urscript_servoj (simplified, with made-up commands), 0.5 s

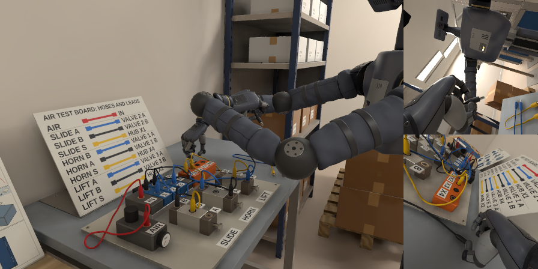R joints 66 26 -62 59 82 -60 -33, 681 -131 869, 0 0 -100, 56 83 0, 14, tips 17 26 107, 18 67 108, 6 44 74, -10 40 66, -21 39 60. L joints 61 13 -47 69 136 -101 -107, 449 -35 1059, -33 -75 -58, 80 10 -59, 1, tips 17 -35 106, 18 -56 109, 7 -45 62, -10 -43 56, -22 -41 51. Torso joints 676. Base. Camera 448 938 1251, 18 -95 -25, -98 -19 0
right: servoj([1.1476, 0.4517, -1.0831, 1.0343, 1.4358, -1.0523, -0.5794])
right: rq_move(217)
right: set_thumb([0.017, 0.026, 0.107])
right: set_index([0.018, 0.067, 0.108])
right: set_middle([0.006, 0.044, 0.074])
right: set_ring([-0.010, 0.040, 0.066])
right: set_little([-0.021, 0.039, 0.060])
left: servoj([1.0693, 0.2256, -0.8221, 1.2097, 2.3824, -1.7713, -1.8635])
left: rq_move(253)
left: set_thumb([0.017, -0.035, 0.106])
left: set_index([0.018, -0.056, 0.109])
left: set_middle([0.007, -0.045, 0.062])
left: set_ring([-0.010, -0.043, 0.056])
left: set_little([-0.022, -0.041, 0.051])
set_torso([0.676])
set_base([0.000, 0.000, 0.0000])

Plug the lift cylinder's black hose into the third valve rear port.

right: servoj([1.0905, 0.4638, -1.0917, 1.0551, 1.3840, -0.9832, -0.5158])
right: set_ring([-0.010, 0.040, 0.065])
right: set_little([-0.022, 0.039, 0.059])
left: rq_move(255)
left: set_thumb([0.019, -0.047, 0.100])
left: set_index([0.021, -0.043, 0.101])
left: set_middle([0.007, -0.045, 0.063])
left: set_little([-0.021, -0.041, 0.051])
set_base([0.000, 0.000, -0.0001])
